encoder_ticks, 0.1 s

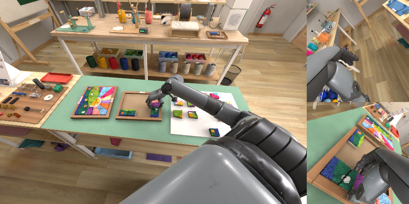R joints 3 53 -13 109 72 -63 -35, 503 -288 35, 0 0 -100, 57 82 0, 45, tips 17 14 124, 26 75 125, 6 76 124, -13 42 56. L joints -13 107 14 123 68 -89 102, 484 477 308, 0 1 -100, -39 -92 0, 96, tips 17 13 122, 29 -106 123, 6 -107 125, -18 -107 121. Torso joints 681. Base. Head -31 50. Camera 116 -40 631, 54 -33 -77, -52 -85 0
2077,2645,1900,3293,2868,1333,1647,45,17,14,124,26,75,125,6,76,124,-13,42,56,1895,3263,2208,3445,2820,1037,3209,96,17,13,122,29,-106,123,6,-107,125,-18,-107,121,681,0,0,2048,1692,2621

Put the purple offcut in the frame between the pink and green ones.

2077,2645,1900,3293,2868,1333,1647,31,17,22,123,26,71,124,6,72,124,-13,42,56,1895,3263,2208,3445,2820,1037,3209,96,17,13,122,29,-106,123,6,-107,125,-18,-107,121,681,0,0,2048,1693,2621
